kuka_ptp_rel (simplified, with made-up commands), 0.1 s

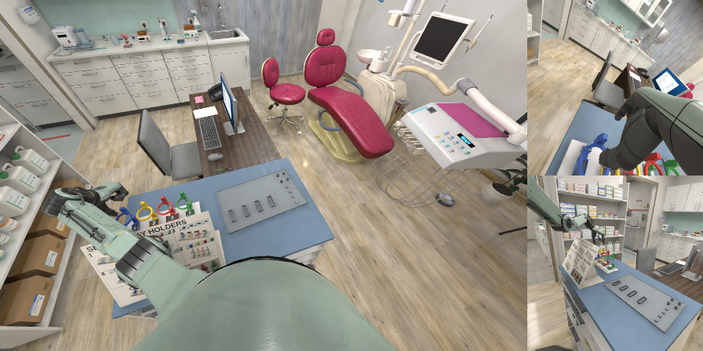R joints -63 49 50 -32 -76 58, 510 644 191, 4 3 -100, 99 12 4, 46, tips 19 12 149, 19 100 150, 8 54 87, -13 48 79. Torso joints 769. Base. Camera 107 3 895, 64 2 -77, 3 -100 0

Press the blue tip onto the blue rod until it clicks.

PTP_REL {A1 0.10, A2 -0.12, A3 1.63, A4 0.21, A5 -1.22, A6 -0.89}
GRIP(47.4)
